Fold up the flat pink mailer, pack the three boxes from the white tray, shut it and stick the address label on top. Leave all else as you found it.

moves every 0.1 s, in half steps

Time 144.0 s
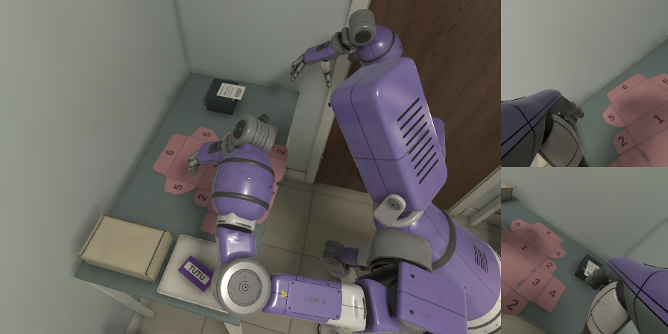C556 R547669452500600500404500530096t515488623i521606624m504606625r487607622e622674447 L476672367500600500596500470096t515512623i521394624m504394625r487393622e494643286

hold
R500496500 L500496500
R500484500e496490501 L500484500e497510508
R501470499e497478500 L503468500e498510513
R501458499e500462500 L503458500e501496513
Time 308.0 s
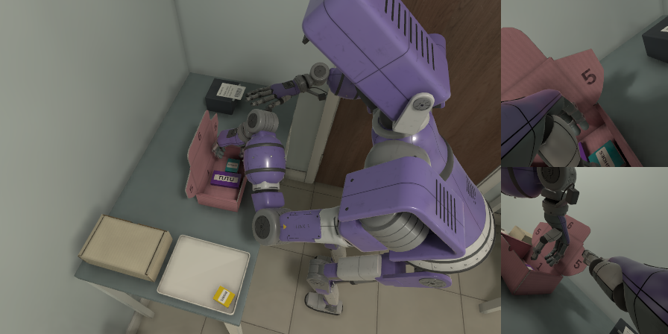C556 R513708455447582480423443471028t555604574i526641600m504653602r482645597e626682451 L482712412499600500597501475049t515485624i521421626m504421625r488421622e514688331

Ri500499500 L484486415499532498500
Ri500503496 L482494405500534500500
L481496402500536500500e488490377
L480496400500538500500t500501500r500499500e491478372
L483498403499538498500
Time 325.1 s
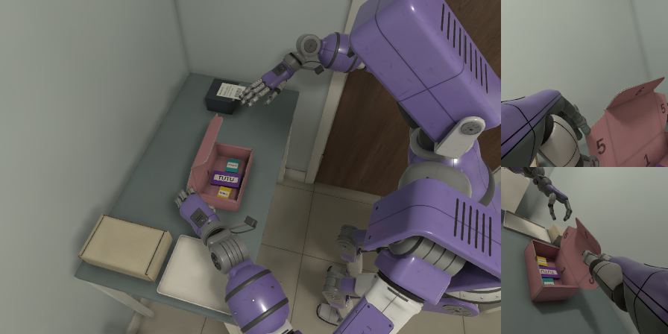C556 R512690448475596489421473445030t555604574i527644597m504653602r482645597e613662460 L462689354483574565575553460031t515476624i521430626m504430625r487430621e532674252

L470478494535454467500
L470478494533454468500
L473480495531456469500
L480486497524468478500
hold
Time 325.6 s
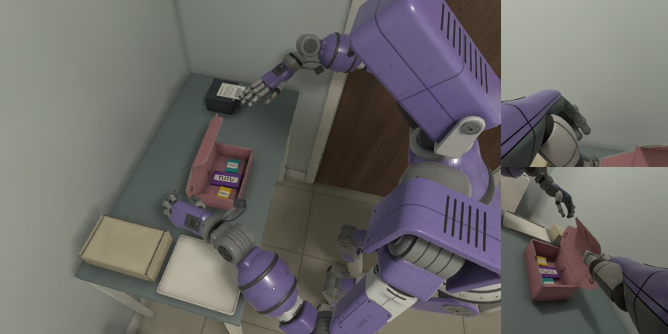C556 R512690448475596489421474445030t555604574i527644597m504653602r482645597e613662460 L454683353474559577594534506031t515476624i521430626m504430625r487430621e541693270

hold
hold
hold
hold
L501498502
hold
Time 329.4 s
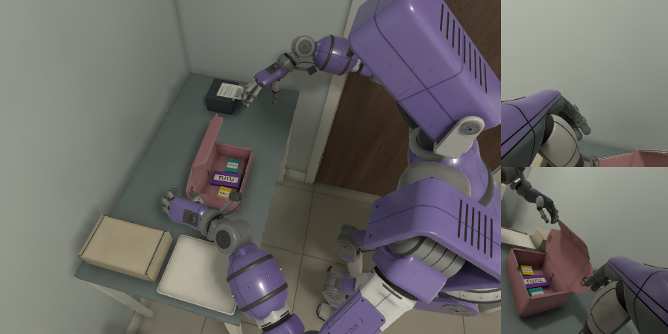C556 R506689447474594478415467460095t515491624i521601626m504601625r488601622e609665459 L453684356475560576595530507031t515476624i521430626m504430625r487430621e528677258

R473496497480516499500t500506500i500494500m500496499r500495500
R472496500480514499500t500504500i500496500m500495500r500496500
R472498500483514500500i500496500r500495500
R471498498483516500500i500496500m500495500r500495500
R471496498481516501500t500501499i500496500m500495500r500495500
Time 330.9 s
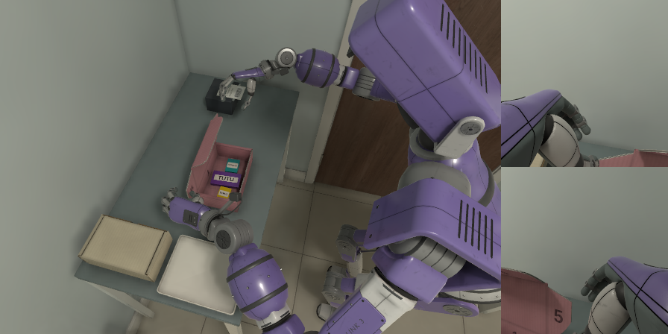C556 R482686445459574446409462518056t515510625i521581626m505580625r487580621e596673452 L453684356475560576595530507031t515476624i521430626m504430625r487430621e528677258

R473496495481516501500t500504500i500495500m499495500r500495500
R473496497481516501500t500506500i500495500m500495500r500495500
R473498497482516498500i500495500m500496500r500495500e488502496
R471498498482516498500t500506500i500495500m500495500r500495500e486500497
R471498498481516501500i500494500m500496500r500496500
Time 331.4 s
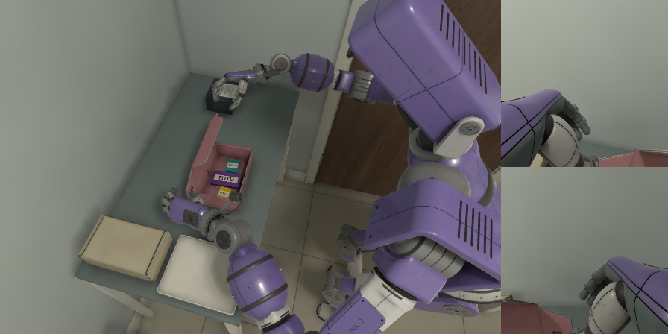C556 R475685444451564441413468537040t515517625i521573626m504572625r487572621e592674450 L453684356475560576595530507031t515476624i521430626m504430625r487430621e528677258

R475498497483514500500t500505500m500497500
R485500499489508500500t500505500
Rt500504499i500497499m500499499
R500500500t500510498i500494499m500497499
Rt500501500i501500500m500500501
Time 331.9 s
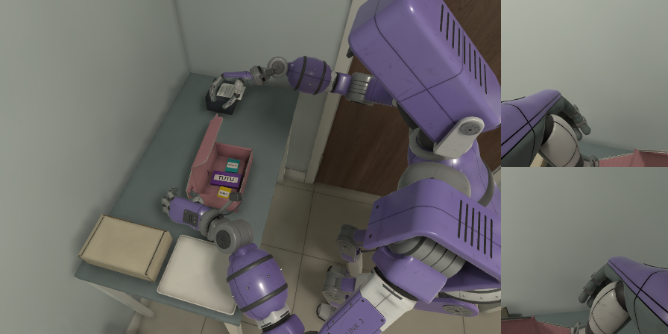C556 R472684443448560439415470544027t515526624i521566625m504569624r487571621e590675448 L453684356475560576595530507031t515476624i521430626m504430625r487430621e528677258

Rm500501501
Ri500504501
hold
L499500498
hold
hold
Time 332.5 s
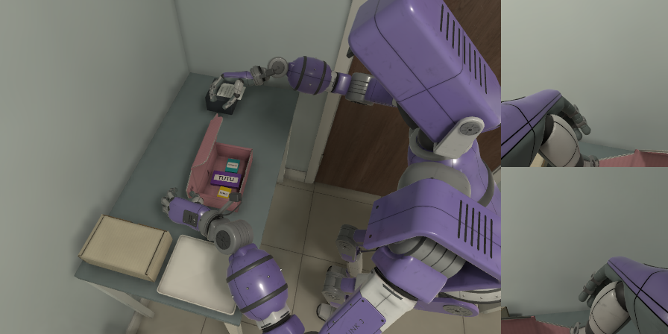C556 R472684443448560439415470544032t515524625i521570626m504570626r487571621e590675448 L453684355475560576595530507031t515476624i521430626m504430625r487430621e528677258

hold
R495516482500502500500t500503499i500497499m500499499r500497500 L503518518499498498500t500498500i500502500m500501500r500502500
R489532466t500508499i500495499m500498499r500495500 L505534536t500492499i500505499m500502500r500504500
R487540460499502498500t500501500i500498500m500498500r500496500 L504538545499496498500t500496500i500504500m500504500
R488536464499504498500t500506499i500497499m500498500 L505536541t500494499i500504499m500502499
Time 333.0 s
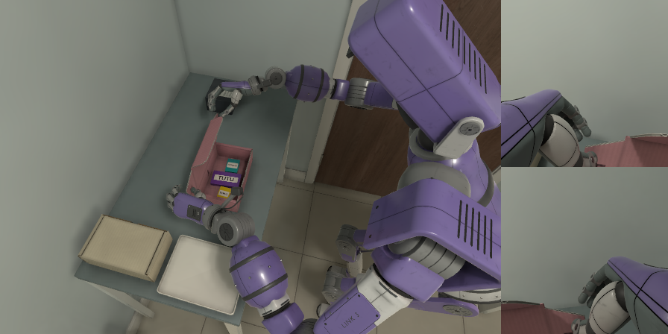C556 R470691437447560440416471545025t515528624i521567625m504569625r487567621e589678446 L454691363475560575595529509023t515471624i521434625m504433625r487433621e529682265

R493522475t500499500i500499500 L504522528500498500500t500501500i500501500m500502500
Rt500502500i500498500 Lt500496499i500502499
Rt501508498i500495499m500498499 L500500500t501490498i500505499m500503500
Rt500502501i500497501m500496501r500497500 Lt500499501i500502501m500503500r500503500
Rt500502501i500497501m500496501r500495500 Lt499500501i500502501m500505500r500504500
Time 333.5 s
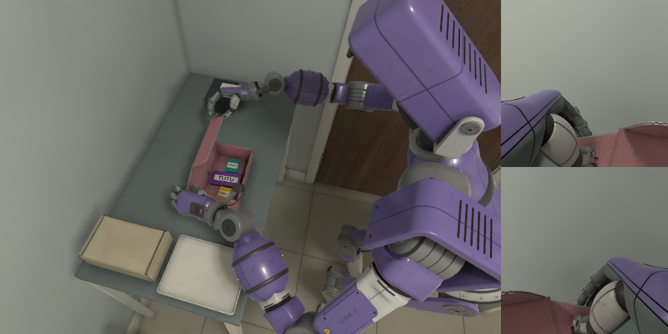C556 R469692435447560440416471546016t516533624i521563625m504565625r487565621e589679444 L454693365474560575595529510014t516466623i521438625m504436625r487435621e530685268

Ri500498501m500496501 Lt499501502i500502501r500504500
Rt499503501i500494500m500494500r500495500 Lt500498500i500505500m500505500r500505500
Rt499505500i500493500m500494500r500495500 Lt500496500i500505500m500505500r500504500
Rt500505500i500494500m500494500r500495500 Lt500495500i500505500m500505500r500505500
Rt500506500i500493500m500494500r500495500 Li500505500m500505500r500505500
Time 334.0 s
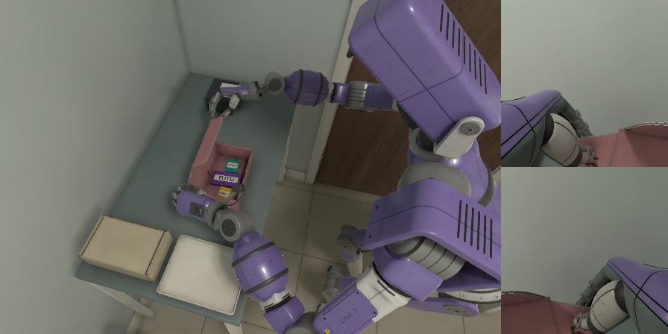C556 R469692435447560440416471546006t515536625i521556626m504558626r487558622e589679444 L454693365474560575595529510006t515464624i521443626m504443625r487441621e530685268

Rt500505500m500494500r500495500 Lt500496500i500506500m500505500r500505500
Rt500502499m500494499r500495500 Lt500495500i500506500m500505500r500505500
Rt501509497i500493497m500498499r500493500 Lt500496499i500503499m500501500r500506500
Rt502517493i499489495m500498497 Lt501488495i499507496m500502498r500506500
Rt503524490i499487494m500497497 Lt502480492i498511495m500504497r500504500
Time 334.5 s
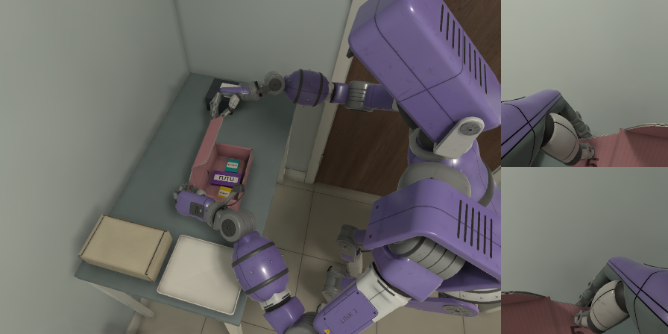C556 R469693435447560440416471546000t515539624i521552626m504553625r487550622e589679444 L454693365474560575595529510000t515461624i521446626m504446625r487450622e530685268

R502502499500502500500t502522491r501496498 L501500502500498500500t502478491i499512495m500505497r501503499
R507504497499514498500i499486495m501495498 L507502502500484500500i499513495m500506497r501504498
R512504493499528498500i498486494 L515502501500470500500e529540538
R517504489499534498500 L520504503501466497500r500503499
R517504487497536497500 L519504504502466493500
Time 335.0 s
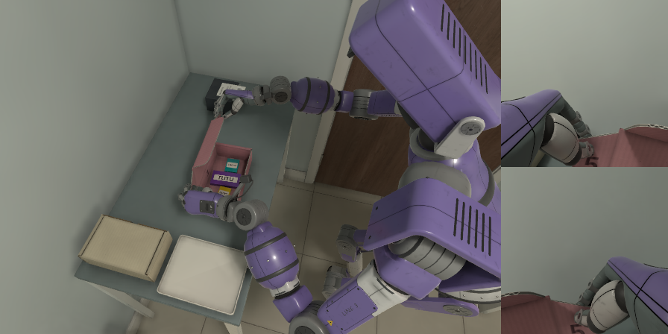C556 R472693434437561452426473562000t515540624i521552626m504554625r487549621e593685441 L457693365460561569592528529000t515459624i521447626m504445625r487450622e535692275

R514504486495536493500 L519504506501466487500
R514504486491536488500 L518506508502466484500
R513506484488534485500 L519506510506468483500m501508497r501505498
R513506482486532486500 L519506512507470480500
R510506481484532487500 L518506514507472480500
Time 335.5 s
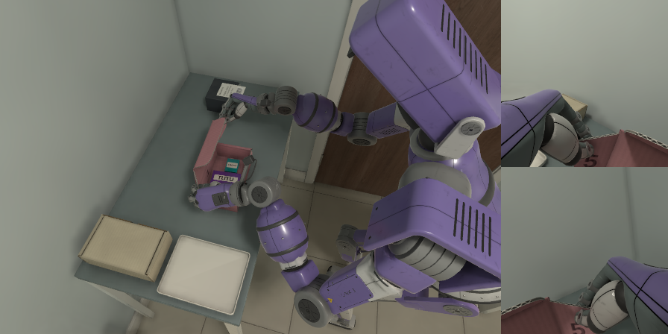C556 R475693432431564466445484582000t515540624i521552626m504554625r487550622e591696424 L461693365451565559583515553000t515460624i521448625m504446625r487449622e540699292

R509506479482530486500e476514454 L516506515510472481500e505506562
R507506478482530487500e478504470 L515506518513472482500e495500553
R506504476481530488500e477500479 L513506518513470482500e487494545
R504504477477530491500e476498483 L512506519513470484500i499511495m500505497r502505498e484490542
R501504476476530494500e475496486 L512506519516472485500e485490540
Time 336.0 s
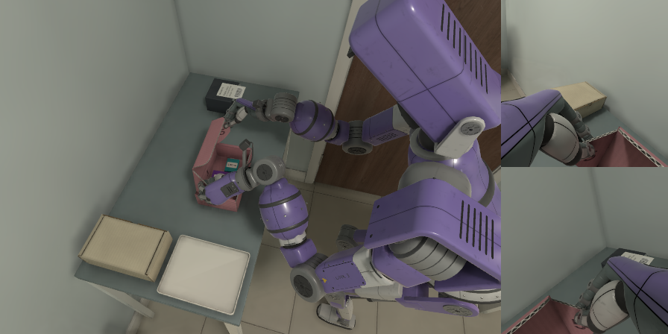C556 R478693427429566476472505596000t515539624i521551625m505553625r487550622e586698416 L465693369446566552565494576000t516460624i521448625m504447625r487451622e538699305

R501504476476528494500e476494488 L512506519518472487500e496494545
R499504475477528496500i499489495m500496498e476494488 L508504521519472488500
R497504475476528499500e476494488 L506504521520472490500
R500506477477528502500e482496492 L507506519521472492500
R510512481486516509500e514506503 L516512509514484503500i499510496m501503499
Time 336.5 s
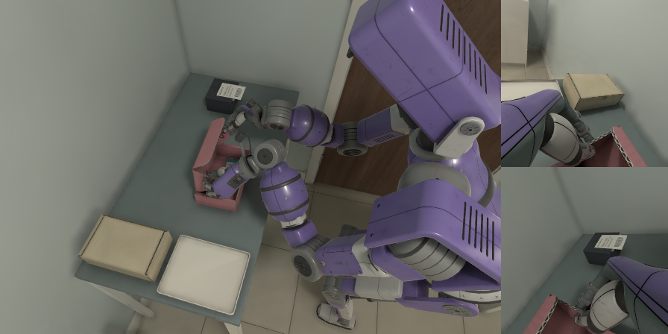C556 R478694422424562483498524597000t515538625i520551625m504552624r487550622e580697413 L467694373438562548543476587000t516462625i521448625m504447624r488450622e539698317

R522520485496504519500i500489496m500498499e549518505 L526520501510494515500
R528526489502500523500e569526501 L531526497509500522500
R528530489503498525500 L531530497507502525500
R525534488504498526500 L529534497507502525500
R524536489504498526500 L527536498507502525500
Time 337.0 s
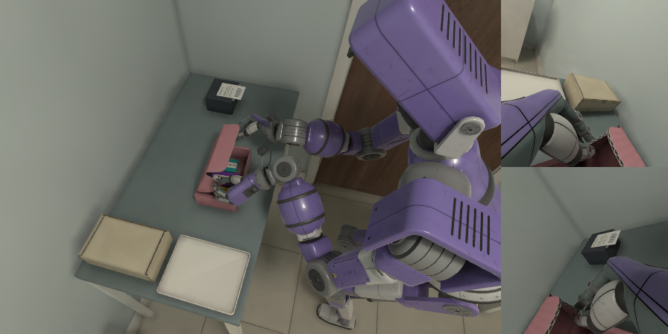C556 R485700420411544486494519598000t515538625i522551625m504553625r487550622e596702413 L474700372426544551547481586000t515461625i522448625m505447625r488450623e549703309

R522538490504498526500 L525538499507502525500
R519538493505496524500 L523540498507504525500
R518540495513496523500t503523491r501495497 L520542497499506526500i498509496r501506496
R514538497518494519500r500499499e544506485 L515538494492506524500e506502466
R507526495512494510500e526502494 L509528496492504514500r499500500
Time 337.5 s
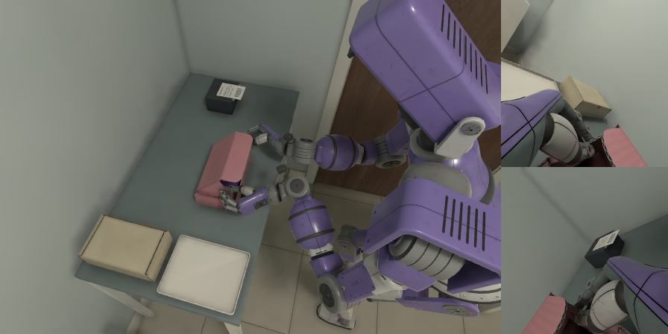C556 R490707420404525487488507599000t515539625i522551626m504553625r488546620e611705408 L479707370419525552553493585000t515461625i521448625m505446625r489456619e555705299

R501512497e508500499 L503514501
Re501500502 L501508502497502499500
hold
Rt502517493i498491496
Rt501506498i499497499m500499500
Rt500499500i500501500m500501500
Rt500499500m500502500r500502500
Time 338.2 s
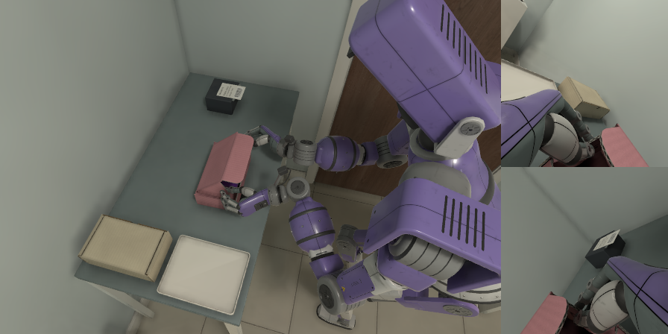C556 R490708420404525486488507599001t515537625i522553626m504554625r488547620e612706408 L479708370419525552553494585000t515460624i521447625m505446625r488454620e555705298

Rt500498500i500502500m500502500r500503500 Lm500506497
Rt500498500i500502500m500503500r500504500
Rt500495500i500509501m500506500r500508501
Ri500509499r500511501
Ri499507499
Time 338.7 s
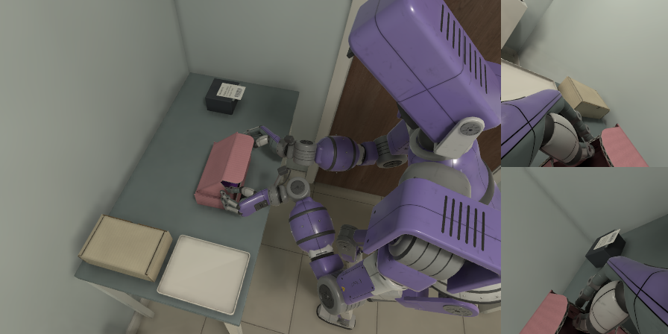C556 R490708419404526486487506599012t515533625i522560626m504560625r488555620e612705408 L479708370419525553553494585000t515461625i521448625m505446625r488454620e555705298

Ri499502499r500507501
R503500501i499499500
R520494497
R537486497502496499500t500498499i500501500m500502500r500503500
R536476505508488493500r500502500
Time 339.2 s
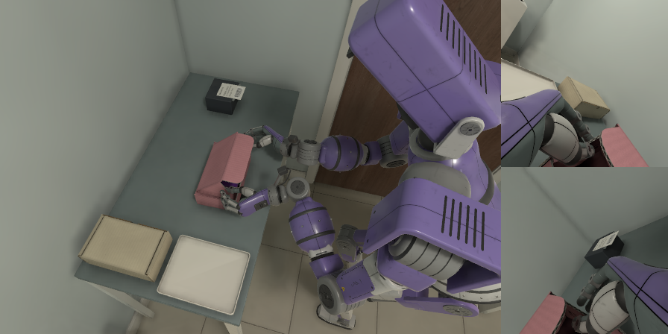C556 R493707419404526485487506599015t515532625i521562625m504561625r488562621e616705409 L479708370419525553553494585000t515461625i521448625m505446625r488454620e555705298

R525468516515480484500i500502500m500503500r500502500
R516466524520472475500t500497500i500503500m500504500r500503500e506448617 Lt503478491i499509497
R508462527525468469500t500497500i500503500r500503500e495430633
R503460525528466466500t500495500i500505500m500505500r500505500
R496460517528464466500t500497500i500503500m500503500r500503500
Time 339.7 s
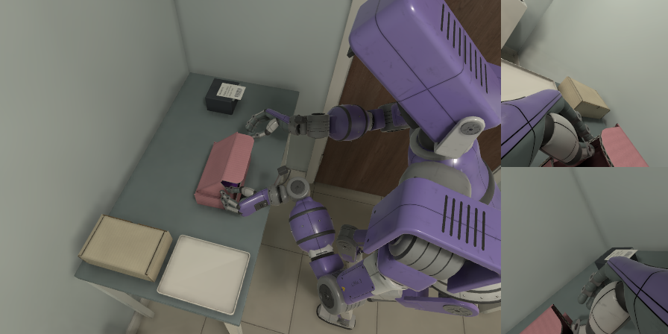C556 R499698424420551470461493592024t515527624i521566625m504567625r488567621e617691437 L479708370419525553553494585000t515460624i521447625m505446625r488454620e555705298

R484460502528462466500t500495500i500505500m500505500r500505500
R473456487530460465500t500497500i500503500m500503500r500503500
R465458475529460463500t500494500i500505500m500505500r500505500
R459460466531460463500t500497500i500503500m500502500r500503500
R455466455531460463500t500494500i500506500m500505500r500506500
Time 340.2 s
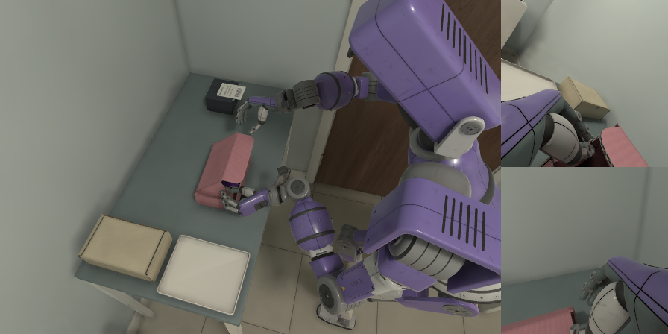C556 R493688420454582466429489569037t515521624i521573625m504573625r488573621e598673452 L479708370419525552553494585000t515460624i521447625m505446625r488454620e555705298

R455470444533458462500t500497500i500502500m500503500r500502500
R457482433532458460500t500494500i500506500m500506500r500506500
R460490423534458459500t500498500i500502500m500502500r500502500e377450459
R462500418533458462500t500494500i500506500m500506500r500506500e386450447
R466508423530460465500t500498500i500502500m500502500r500502500
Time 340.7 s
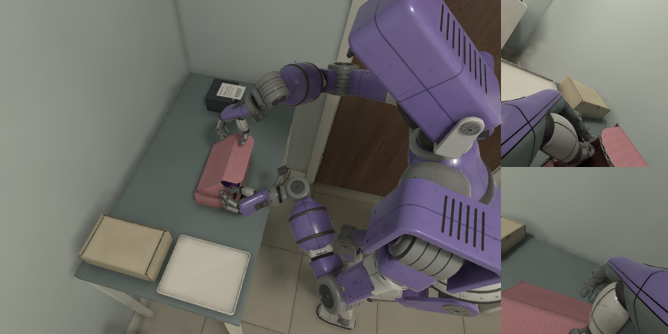C556 R483685402499599484406504534048t515515624i521579625m504578625r488579621e565661443 L479708370419525552553494585000t515460625i521447625m505446625r488454620e555705298

R476518443522470474500t500495500i500504500m500505500r500504500
R486528463515482484500
R494538483506492493500m500502500
R498540494r500501500 Lt502483493i499507497m500505497
R501526502 Lt501494498i500503499m500502499
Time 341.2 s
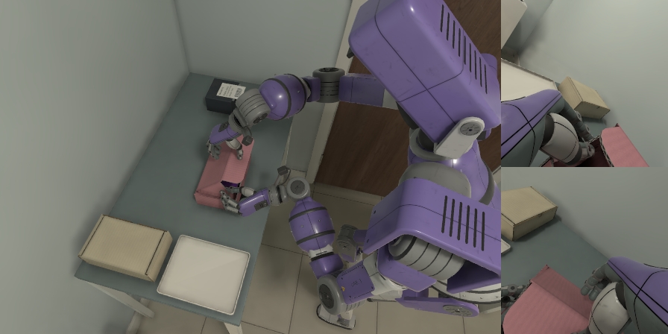C556 R481693393514599497403514520057t515511624i521582625m504583625r488583621e556659434 L479708370419525553553494585000t515460625i521447625m505446625r488454620e555705298

R501508502 Lt500501500i500499500m500499500
R500502500 Lt500501500i500499500r500498500
Rt500500501 Lt500501500i500498500m500498500r500497500
Lt500502500i500498500m500497500r500496500
Lt500505500i500494500m500494500r500492500
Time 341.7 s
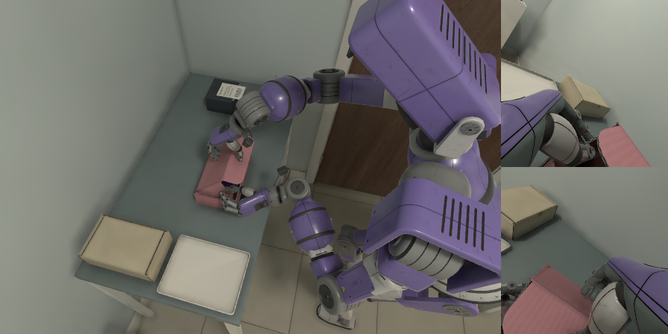C556 R481694393514599497403514520057t515510625i521582625m504583625r488583621e556660435 L479708370419525553553494584005t515463625i521444626m505443625r488451620e555705298

Lt500505500i500492500m500494500r500491500
L500500500i500494500m500496500r500491501
Li500498500r500492501
L504498499m499500500r500495501
L521492494
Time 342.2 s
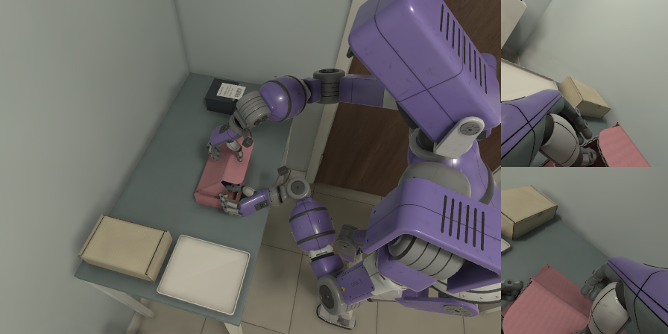C556 R481694393514599497403514520057t515510625i521582625m504583625r488583621e556660435 L480708370419526553553494584014t515468625i521438626m504438625r488439621e555705298

Rt500500499 L537488490502500499500t500502500i500499500m500498500r500497500
L527488481502506495500
L506490470502514489500r500498500
L482492460502524484500t500503500i500496500m500497500r500497500e480484424
L470492456504528481500t500502500i500498500m500499500r500498500e466474410
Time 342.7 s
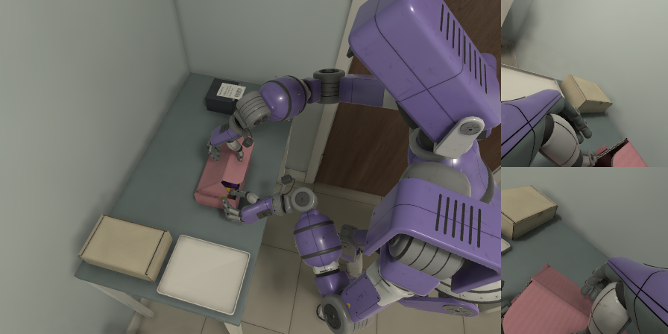C556 R481694393514599497403514520057t515511624i521582625m504583625r488583621e557660435 L482705363429531563563487577020t515471625i521436625m504435625r488435621e557704286

L463492460506530481500t500505500i500495500m500495500r500495500e460466417
L461494470505530479500t500502500i500499500m500499500r500499500e456460423
L456494485503530480500t500506500i500494500m500494500r500494500e447456439
Rt500501501 L449496496503530480500t500501500i500499500m500499500r500499500
L445498506505530479500t500506500i500494500m500494500r500494500
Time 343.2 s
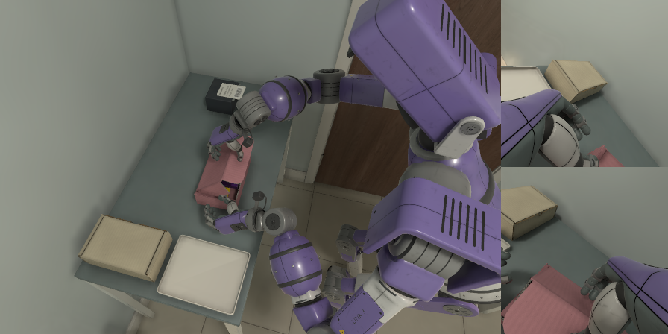C556 R481694393514599497403514520057t515511624i521582625m504583625r488583621e557660435 L471704359456539581578471556030t515476625i521431626m504431625r487430621e544694268

L441498514505528479500t500501500i500499500m500499500r500499500
L440498517503528480500t500507500i500494500m500494500r500494500
L441500518503530480500t500501500i500499500m500499500r500499500e431448494
L442502522503532480500t500506500i500494500m500494500r500494500e432446502
L444506528503532480500t500501500i500499500m500499500r500499500e435450516
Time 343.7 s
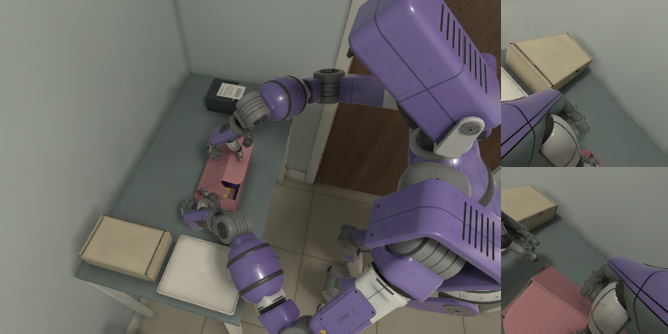C556 R481694393514599497403514520057t515511625i521582625m504583625r488583621e556660435 L456704364488541590583454532041t515481625i521425626m504425625r487424621e526681266

L458516548504540477500t500506500i500494500m500494500r500494500
Rt500500499 L472524566503548475500t500505500
L486524576503544480500
L499522575501534485500
L514518565501518491500
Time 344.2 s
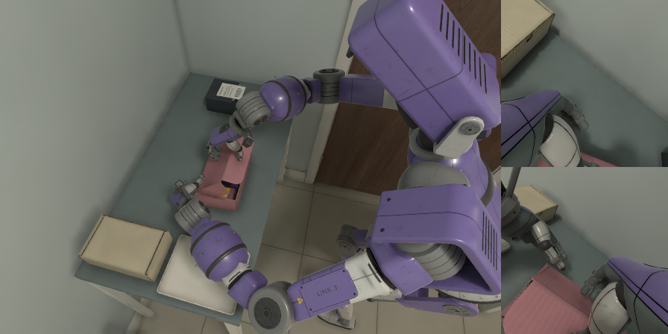C556 R481694393514599497403514520057t515511624i521582625m504583625r488583621e556660435 L453709380526537589579439502051t515486625i521420626m504420626r487420621e512674283

L519514555
L513508529
Rt500500501 L504502511
hold
hold
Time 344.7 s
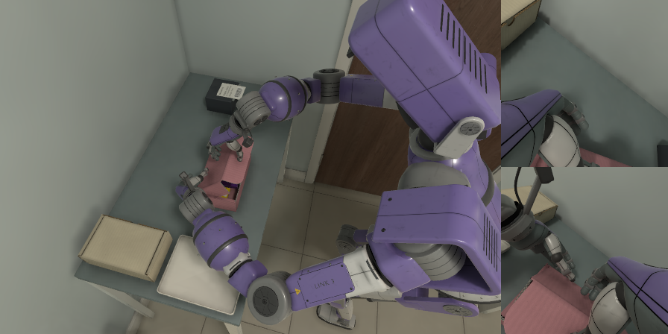C556 R481694393514599497403514520057t515511625i521582625m504583625r488583621e556660435 L455710388529537589579438500051t515487625i521420626m504420626r487420621e512675288

R500510500504500509500 L503502497500502500500
R501518497505502519500t500499500 L505502496
R503522497505502524500 L505500496
R505524496506500526500 L504500499
R504522499506500528500t501502500
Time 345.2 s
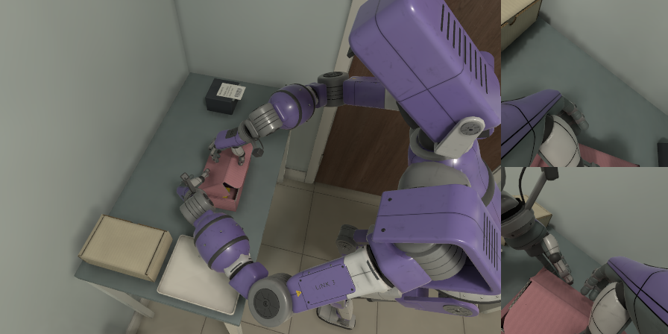C556 R480697393498600501402497521059t514508625i521582625m504583625r488583621e561665437 L456710387529537588579438500051t515487625i521420626m504420626r487420621e512675287

R502522499505500530500 L503500501
R500522500506500532500t501504500e532526511
R498522501508500531500e531524508 L504502499
R494524500506500526500t502506500e524524501
R490524502503500518500 L503502501
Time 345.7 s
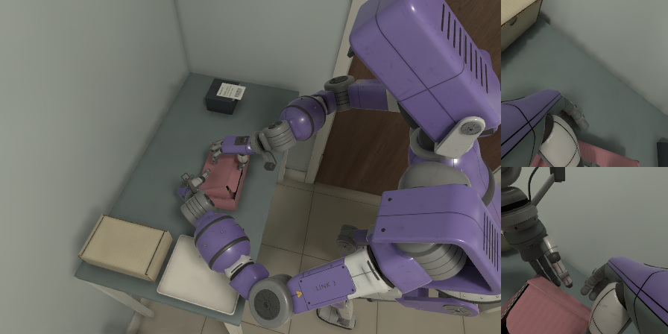C556 R479703393471595506407470520061t513507624i521582625m504583625r488583621e569671439 L457710387529537588579439499051t515487625i521420626m504420626r488417621e512675287

R490526502499500498500t503508500 L503502501
R492526501495500481500 Lr499504500
R496524500496500478500t504509500
R502524499496502484500t504509500 Lr499505500
R510524498499502496500t503509500 Lr499505500
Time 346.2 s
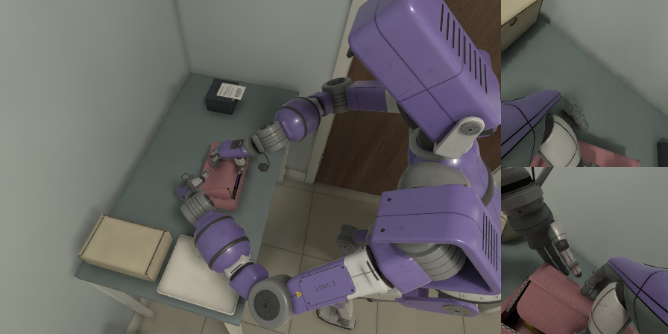C556 R479708393483598504404483521058t515510624i521583625m504584625r488583621e567671437 L457710387529537588579439499052t515487625i521420626m504420626r488417621e512675287

R516522496501500504500t502505500i499503500m500503500r500503500 L501500497r499505500
R515518488498500494500i499503500 L483486477r499506500
R510514481493500477500t502502501i499503500m500501501r500504500 L465472453498496501500
R506512483492500467500t502500501i500502500m500500501r500504500 L467466442498488505500
R506516489492500462500t501499501i500502500m501499501e466478483 L486470447498482507500r500498500
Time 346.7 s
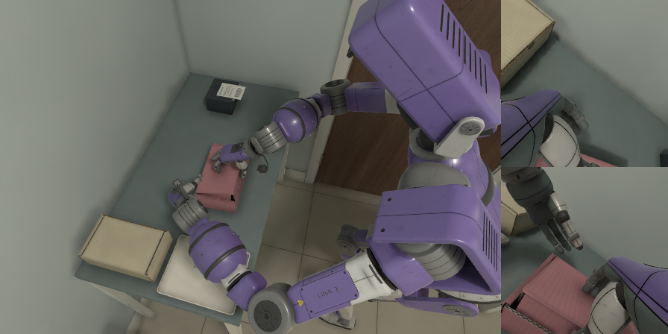C556 R482711390496600501402496522064t517511625i521589625m503590625r488588621e566671435 L451705377523538589580441505052t515487625i521420626m504420626r487423622e512673281

R505520492493500464500t500496500i500502500m501500501r500503500 L499472451500476511500
R503518497494500472500t498494499i500501500 L506472453498472511500r501497500
R504514499495500482500 L508474454498472511500e521496449
Rm501498500 L506474459499472513500e520496456
Rm501497501 L503486475e512500476
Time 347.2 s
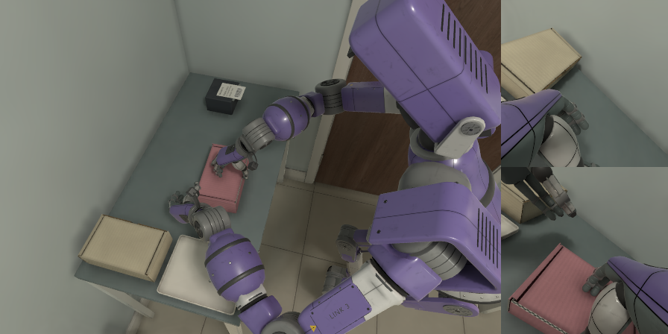C556 R483713389512599497403513522072t516505624i521590625m504592625r487590621e560668432 L452698366498541591583449524052t515487625i521420626m504420626r488420621e517671267

Rm501496501 L501496491501494502500
L498500501
Rm501495501
hold
hold
R504492499m500495501 L525508493493522515500
